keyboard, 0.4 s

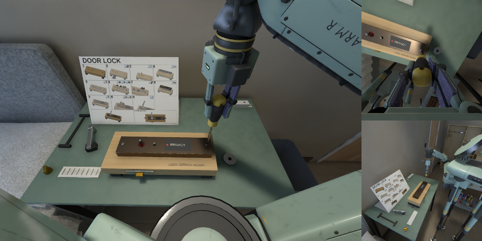R 90 251 264, 0 100 0, 96 0 28, 31. Base. Head 22 48. Camera 534, 0 74 67, 100 0 0

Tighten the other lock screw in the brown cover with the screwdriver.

> a1 r1 w1 q49 x31
